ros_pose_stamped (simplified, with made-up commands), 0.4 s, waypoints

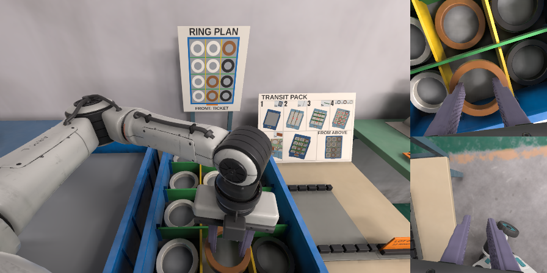R 370 -430 955, 0 0 -100, -96 -29 0, 28. L 329 83 875, 0 1 -100, 34 -94 -1, 48. Base. Camera 148 41 1291, 72 38 -58, 47 -89 0
right_pose: {position: {x: 0.3703, y: -0.4300, z: 0.9547}, orientation: {x: -0.803, y: 0.596, z: -0.002, w: 0.000}}
right_gripper: {position: 0.0281}
left_pose: {position: {x: 0.3291, y: 0.0826, z: 0.8748}, orientation: {x: -0.985, y: -0.173, z: -0.001, w: 0.004}}
left_gripper: {position: 0.0481}
base: {forward: 0.0000, left: 0.0000, turn_left: 0.000}

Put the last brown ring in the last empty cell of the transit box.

right_pose: {position: {x: 0.3702, y: -0.4300, z: 0.9544}, orientation: {x: -0.803, y: 0.597, z: -0.002, w: 0.000}}
left_pose: {position: {x: 0.3294, y: 0.0844, z: 0.8328}, orientation: {x: -0.985, y: -0.173, z: -0.001, w: 0.003}}
left_gripper: {position: 0.0506}
